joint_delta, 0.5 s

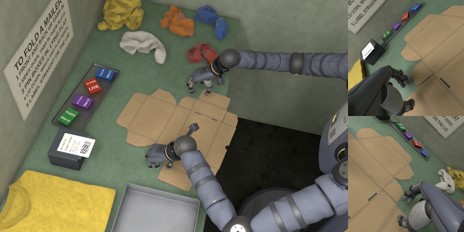R joints 40 30 -40 92 34 -78 27, 599 -181 40, -11 -2 -99, 98 17 -11, 36, tips 15 21 124, 24 72 125, 6 72 125, -10 40 67, -21 39 60. L joints 54 38 -63 88 43 -67 40, 613 192 30, -11 1 -99, -99 11 11, 36, tips 15 -21 124, 24 -72 126, 6 -72 125, -10 -40 67, -21 -39 59. Torso joints 690. Base. Camera 397 848 1246, 17 -58 -80, -92 -38 7

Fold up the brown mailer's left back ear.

R519495477517600528337501t500500500i500501500m500499500r500500500l500500500 L500500500500500500500501t500500500i500500499m500500500r500500500l500500500 B500500500
